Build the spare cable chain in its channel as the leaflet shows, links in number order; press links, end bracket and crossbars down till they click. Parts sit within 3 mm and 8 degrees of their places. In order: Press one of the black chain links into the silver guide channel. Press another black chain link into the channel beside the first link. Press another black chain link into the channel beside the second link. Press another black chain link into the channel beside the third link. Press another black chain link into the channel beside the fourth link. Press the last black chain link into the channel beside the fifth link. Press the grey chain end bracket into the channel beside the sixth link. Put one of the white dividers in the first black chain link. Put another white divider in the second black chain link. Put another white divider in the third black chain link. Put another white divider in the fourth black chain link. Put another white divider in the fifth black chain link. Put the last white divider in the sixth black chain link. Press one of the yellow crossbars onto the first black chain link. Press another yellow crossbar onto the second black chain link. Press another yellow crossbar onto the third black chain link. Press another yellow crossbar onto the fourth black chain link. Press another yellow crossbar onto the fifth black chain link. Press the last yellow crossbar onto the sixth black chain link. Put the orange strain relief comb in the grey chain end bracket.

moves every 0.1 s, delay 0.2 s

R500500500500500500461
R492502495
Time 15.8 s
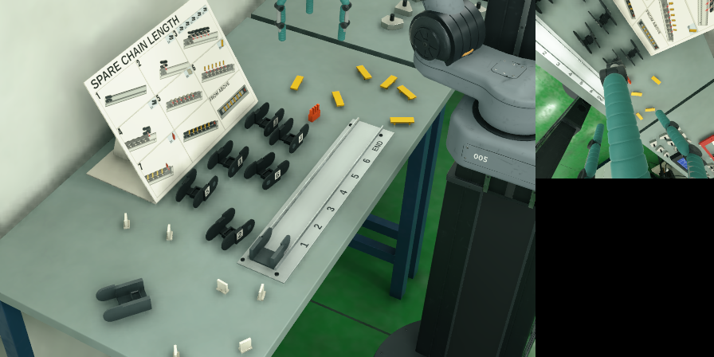C542 R526745648500600500413500549128e559642610

R481505488e485504492
R466508479500501500500
R454511472500502500500
R450514469501502500500
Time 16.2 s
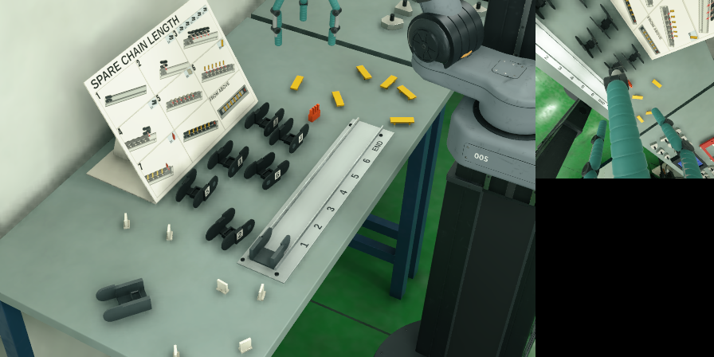C542 R521747645500600499413500549109e556643608

R449514468501502500500
R448513468500502501500
R447513468500502501500
R454510472500502501500
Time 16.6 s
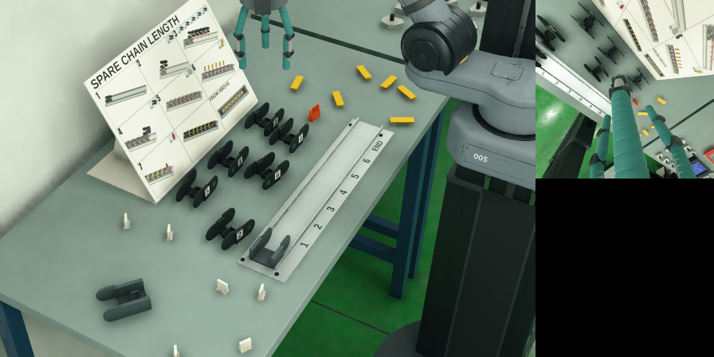C542 R499752631501600500415501552089e542649602

R464506478
R478503487
R492501495
hold
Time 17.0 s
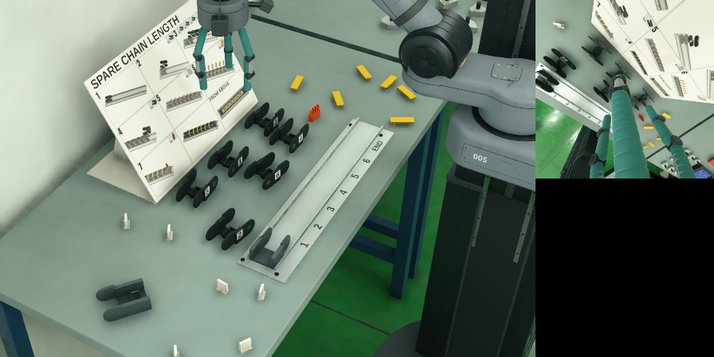C542 R480756620501600500416501554089e528657596

R500499501
hold
hold
R500502500
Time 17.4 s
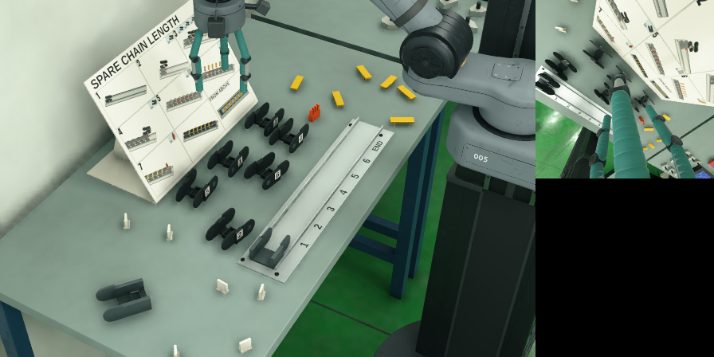C542 R480756619500600500416500554089e527658596

R500506500e500506500
R500513500e500513499
R500518500e500518499
R500523500e500520500
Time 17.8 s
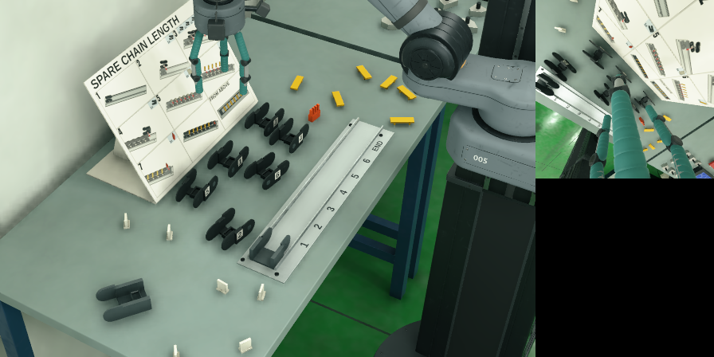C542 R480758619500600500416500554089e527659596

R500524500e499521501
R500522501e500520500
R500520501e500519500
R500518500e501518500
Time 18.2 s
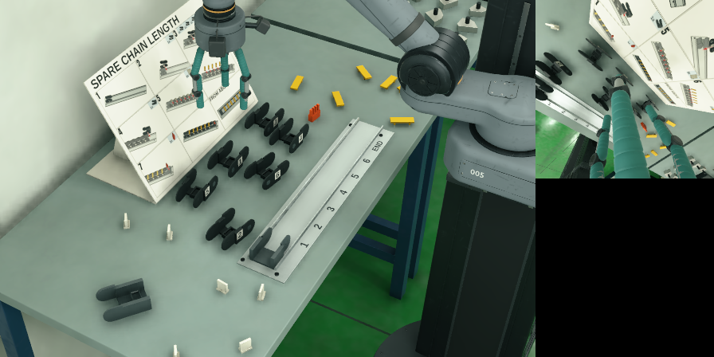C542 R479768619500600500416500554089e527668596

R500519499e501519500
R500520500e500520500
R500519500e500519499
R500518500e500518499
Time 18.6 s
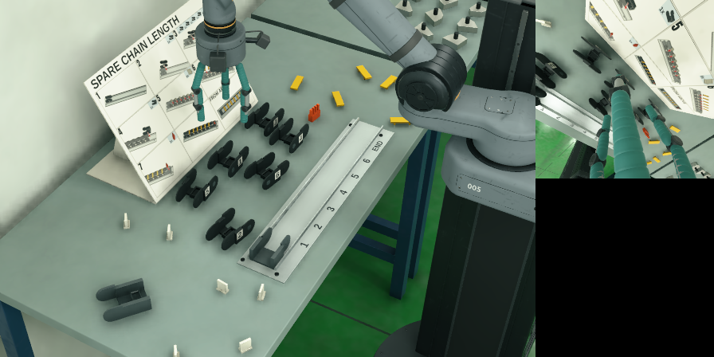C542 R480777619500600500416500554089e527676596

R500518500e501518500
R500518500e501519500
R500520500e500520500
R500520500e500520500
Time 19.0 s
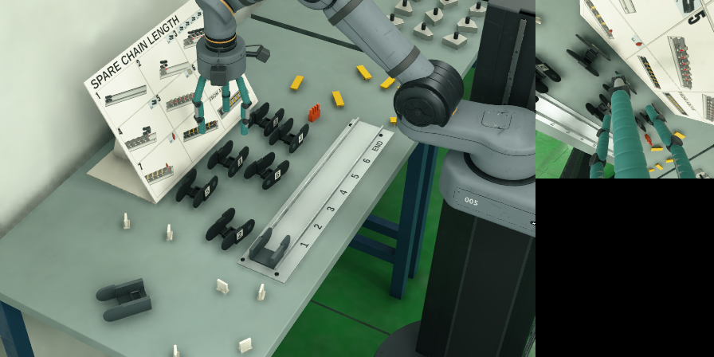C542 R479785619500600500416500554089e527685596

R500519500e500519500
R500518500e501518500
R500515500e501517499
R500510500e502514499
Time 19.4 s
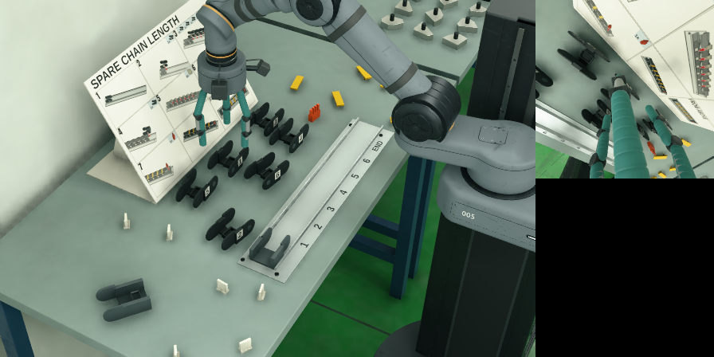C542 R479794619500600500416500554089e527693596

R500504500
hold
hold
hold
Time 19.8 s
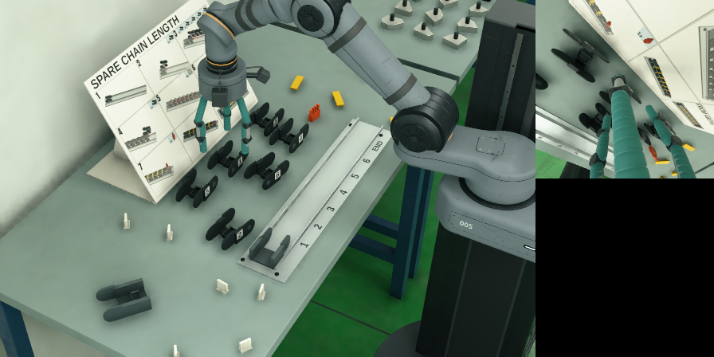C542 R480797619500600500416500554089e527699596

hold
R499508500
R499517501501501500500
R499520501
R499519500
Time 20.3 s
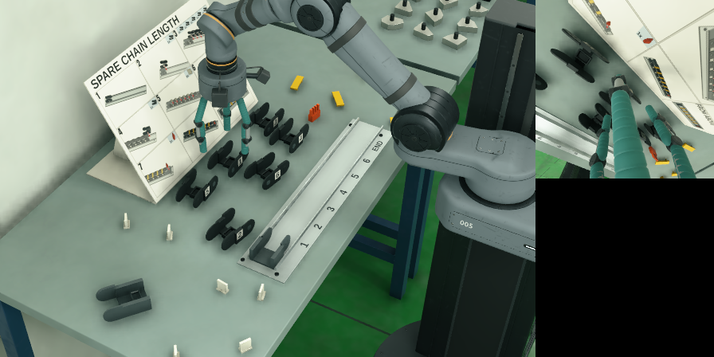C542 R479799619500600500416500554089e527699596

R500514500
R501509500500500500477
R500505500
R500502499
